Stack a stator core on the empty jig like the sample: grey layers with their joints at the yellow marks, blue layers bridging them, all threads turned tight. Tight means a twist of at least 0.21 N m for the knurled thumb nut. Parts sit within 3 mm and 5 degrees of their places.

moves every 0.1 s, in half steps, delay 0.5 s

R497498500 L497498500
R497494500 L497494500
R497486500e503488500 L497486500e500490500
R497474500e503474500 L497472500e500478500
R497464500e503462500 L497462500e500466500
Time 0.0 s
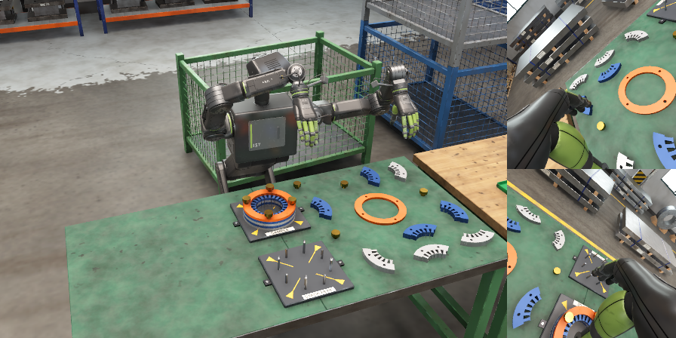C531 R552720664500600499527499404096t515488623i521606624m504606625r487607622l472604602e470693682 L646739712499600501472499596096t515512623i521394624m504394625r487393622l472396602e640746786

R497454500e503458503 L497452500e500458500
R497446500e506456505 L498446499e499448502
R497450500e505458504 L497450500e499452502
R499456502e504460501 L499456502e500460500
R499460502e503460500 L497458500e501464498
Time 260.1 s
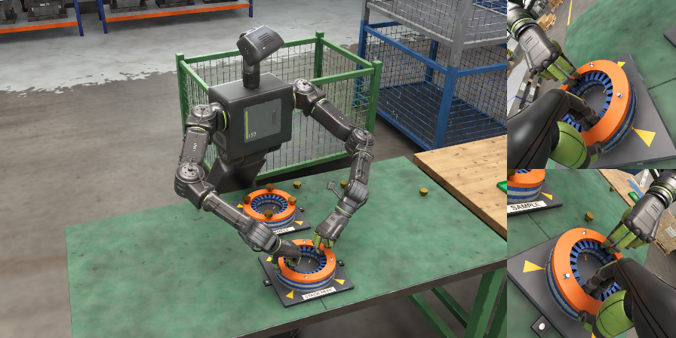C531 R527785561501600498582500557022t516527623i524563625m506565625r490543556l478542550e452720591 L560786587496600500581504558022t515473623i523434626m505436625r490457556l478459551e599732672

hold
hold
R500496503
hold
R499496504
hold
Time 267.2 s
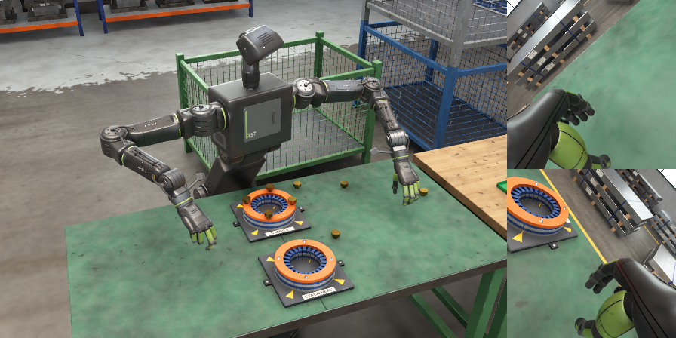C531 R460765569501600499571498430045t515517625i523577625m506577625r490541566l479539560e385708634 L643785662499600500466500594062t515491624i521414625m504415625r487415622l473414609e623716755

R466492502500520500500e493510526 L559508554501474498500t500492499i500505500m500501500r500502500
R486496501e498510509 L539512534501482498500t500504501i501500500m500502500
L520514517501490498500r500501500
Li500499500
hold
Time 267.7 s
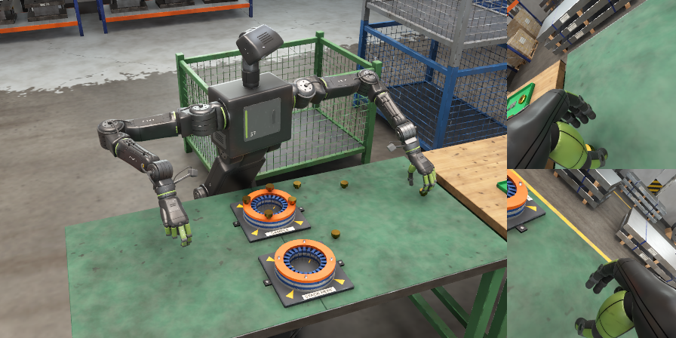C531 R442761572501600500541499409045t515517625i523577625m506577625r490541566l479539560e379709649 L667787683499600500434500576043t515479624i521423625m504421625r488421622l473419609e619711764

hold
hold
L500498500
R498500499
R498502496
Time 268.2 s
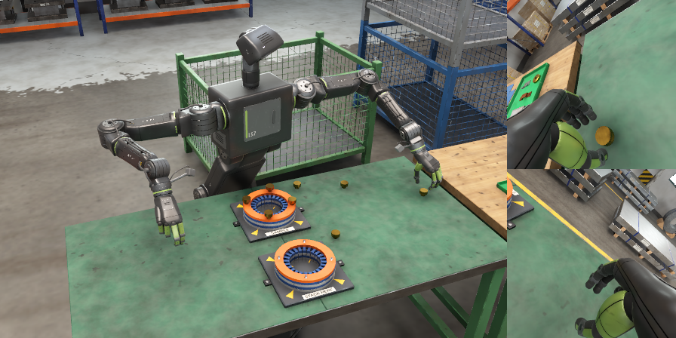C531 R441761572500600500538500407045t515517625i523577625m506577625r490541566l479539560e379710650 L672789688500600501428500569045t515483625i521423625m504422625r488422622l473420609e619711764

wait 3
L498514499
L498528496497500500500
L498532496
L500526497
L498516499
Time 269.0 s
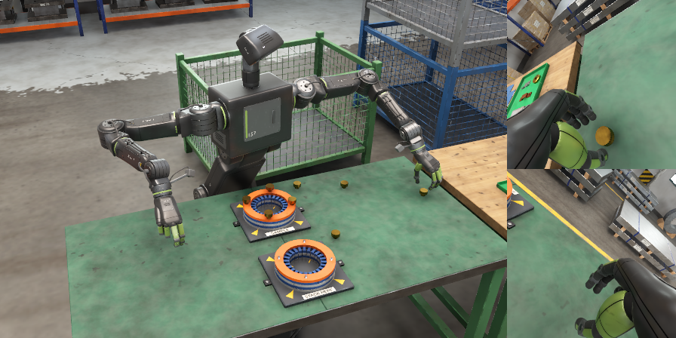C531 R440761571500600500538500407045t515517625i523577625m506577625r490541566l479539560e379710650 L673789688500600501428500569045t515483625i521423625m504422625r488422622l473420609e619711764

L499508502
L500504500
hold
hold
Lt500493500i500506500m500506500r500506500l500505500
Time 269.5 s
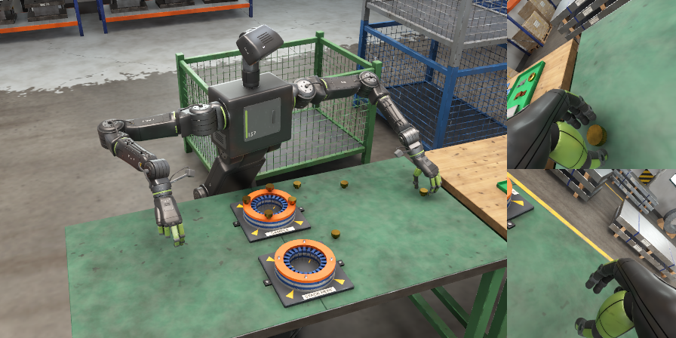C531 R441761571500600500538500407045t515517625i523577625m506577625r490541566l479539560e379710650 L672796687500600499428500569045t515483625i521423625m504422625r488422622l473420609e620713762

Lt500487500i500512500m500512500r500512500l500511500
Lt500488500i500512500m500512500r500513500l500511500
Lt500498499i500501500m500501500r500506500
Lt500492497i500502499m500501499r500503500l500504500
Lt501483495i500506498m500503498
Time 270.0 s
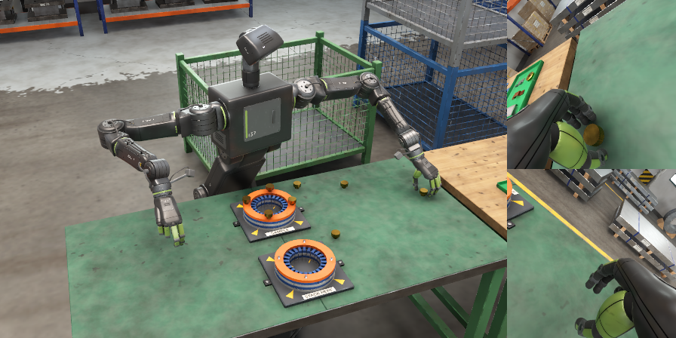C531 R440761571500600500538500407045t515517625i523577625m506577625r490541566l479539560e379710650 L672797687500600499428500569042t515482625i521425625m504424625r488424622l473421609e620714762

L499496502t502479494i500511497m500506498
L499480502t502482494
L500460500t501481494i499513496m500509497r500502500l500502500
L500436500
L500420500
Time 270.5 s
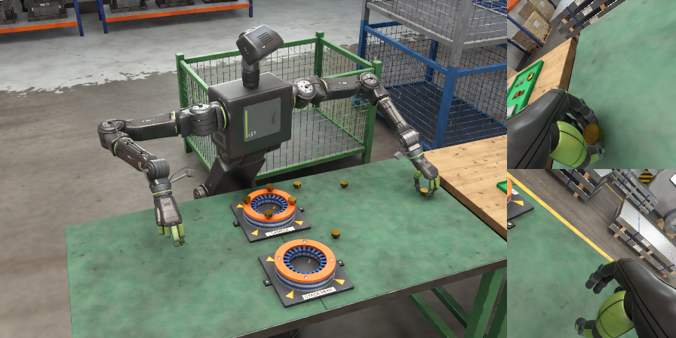C531 R440761571500600500538500407045t515517625i523577625m506577625r490541566l479539560e379710650 L672797687500600500428500569025t515471624i521432625m504431625r488436622l472433609e620714762

L500424500
L498442499
L497468500
L500488500
hold
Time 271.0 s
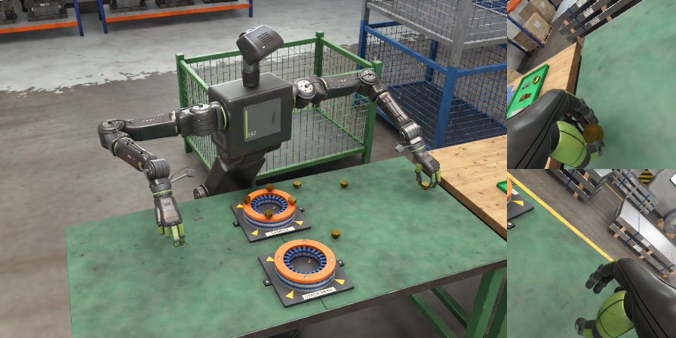C531 R441761571500600500538500407045t515517625i523577625m506577625r490541566l479539560e379710650 L673785687500600499428501569024t516470624i521433625m503431625r488438622l472435609e619710765

hold
hold
hold
hold
L498500499
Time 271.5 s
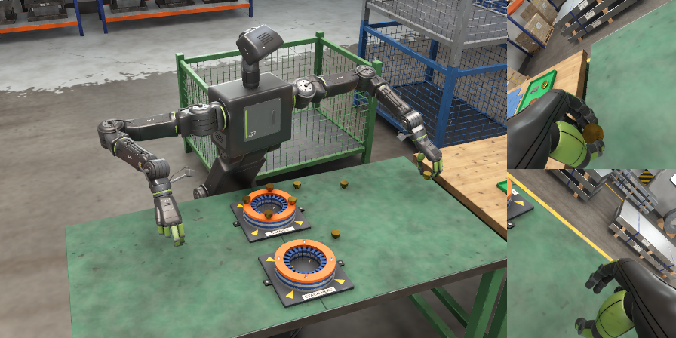C531 R440761571500600500538500407045t515517625i523577625m506577625r490541566l479539560e379710650 L672777687500600500428500569024t516471624i521433625m503431625r488438622l472435609e618708767

hold
L498498499
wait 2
B500498497
B499493488
B498486475
B497479463
B496472452
B495466442
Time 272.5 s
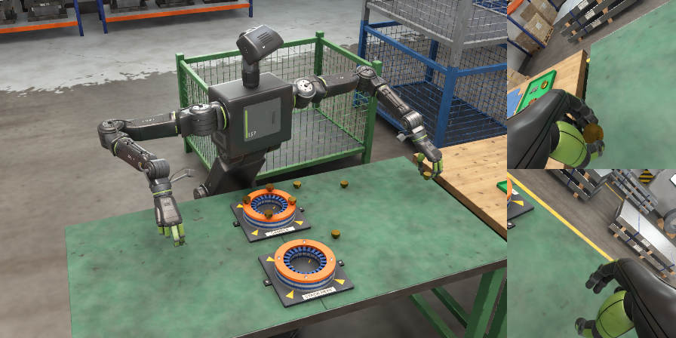C531 R441761571500600500538500407045t515517625i523577625m506577625r490541566l479539560e379710650 L672777687500600500428500569024t516471624i521433625m503431625r488438622l472435609e618708767

B494462435
B493460430
B492458427
B492458426
Lt500482494m501509497 B493459428
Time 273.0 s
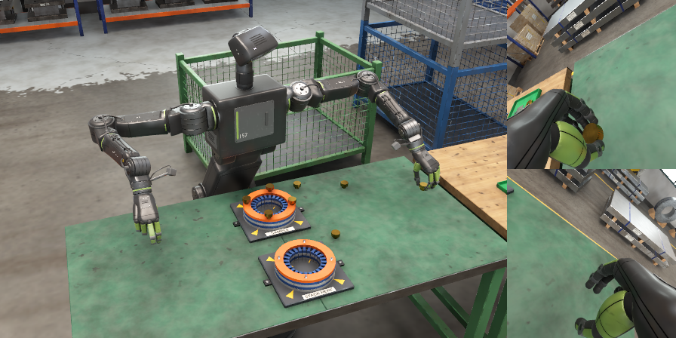C531 R413761576500600500525500403045t515517625i523577625m506577625r490541566l479539560e359710664 L658777660500600499438500578024t515471624i521433625m503431625r488438622l472435609e614708742

B494461431
B494465438
B495470446
B496475457
B497482468
